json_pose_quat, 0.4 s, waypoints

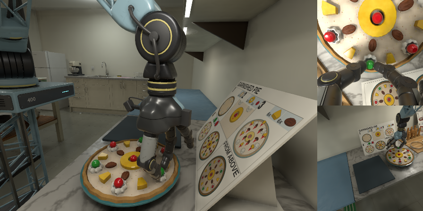R 711 -304 77, 1 3 -100, 50 86 3, 13, tips 0 -19 176, 30 118 162, 0 17 178, -30 118 162. Camera 714 -603 305, -4 97 -25, 100 5 3
{"arm": {"position": [0.711, -0.304, 0.077], "rotation": [0.003, 0.261, 0.965, 0.014], "gripper": 0.013, "thumb": [0.000, -0.019, 0.176], "index": [0.030, 0.118, 0.162], "middle": [0.000, 0.017, 0.178], "ring": [-0.030, 0.118, 0.162]}}

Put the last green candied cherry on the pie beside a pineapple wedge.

{"arm": {"position": [0.712, -0.304, 0.080], "gripper": 0.016, "thumb": [0.000, -0.020, 0.176], "middle": [0.000, 0.018, 0.178], "ring": [-0.030, 0.117, 0.162]}}
